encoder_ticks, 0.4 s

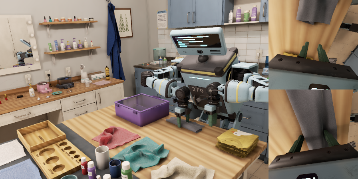R joints 120 9 -99 106 -91 81 8, 388 32 16, -3 0 -100, -100 2 3, 71. L joints 119 57 -91 139 88 -89 -7, 351 213 62, 1 0 -100, -100 -1 -1, 32. Torso joints 367. Base. Camera 1397 818 619, -60 -75 -27, -77 64 -7
3413,2145,917,3254,1014,2969,2144,71,3407,2694,1011,3630,3051,1036,1965,32,367,0,0,2048

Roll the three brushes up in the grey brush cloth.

3413,2146,918,3249,1015,2969,2139,65,3407,2695,1011,3630,3051,1036,1965,32,367,0,0,2048
